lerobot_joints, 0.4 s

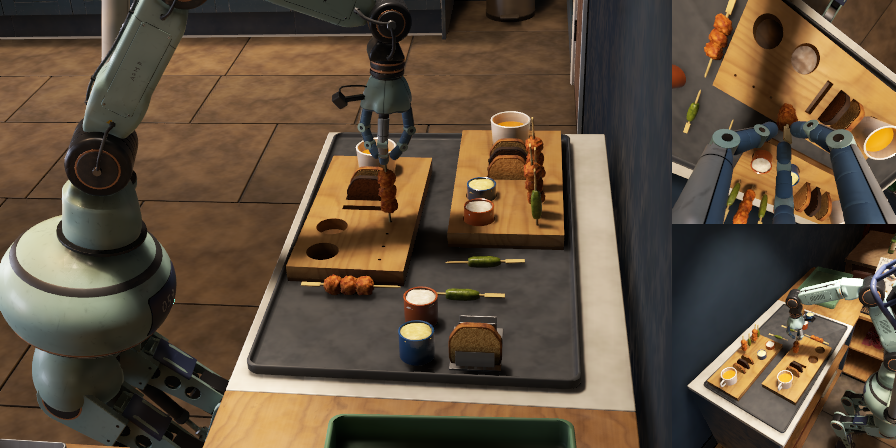R joints -12 15 89 -4 70 -77, 462 89 986, -6 -5 -100, -2 100 -5, 18, tips 0 -17 146, 15 8 146, -15 9 147. Torso joints 179. Base. Camera 717 -1623 1837, -18 85 -50, 98 16 -7
{"j1.pos": -12.3, "j2.pos": 14.9, "j3.pos": 89.0, "j4.pos": -4.5, "j5.pos": 69.7, "j6.pos": -77.2, "grip.pos": 13, "thumb_x.pos": 0.0, "thumb_y.pos": -16.7, "thumb_z.pos": 146.4, "index_x.pos": 14.9, "index_y.pos": 8.3, "index_z.pos": 146.4, "middle_x.pos": -15.0, "middle_y.pos": 8.7, "middle_z.pos": 147.0, "t1.pos": 178.6, "forward.pos": 0.0, "left.pos": 0.0, "turn_left.pos": 0.0}

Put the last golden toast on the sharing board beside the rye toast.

{"j1.pos": -5.7, "j2.pos": 13.5, "j3.pos": 86.1, "j4.pos": -0.9, "j5.pos": 70.4, "j6.pos": -74.0, "grip.pos": 20, "thumb_x.pos": 0.0, "thumb_y.pos": -21.7, "thumb_z.pos": 146.3, "index_x.pos": 18.9, "index_y.pos": 11.3, "index_z.pos": 146.4, "middle_x.pos": -18.9, "middle_y.pos": 10.6, "middle_z.pos": 146.0, "t1.pos": 178.6, "forward.pos": -0.2, "left.pos": 0.0, "turn_left.pos": 0.0}
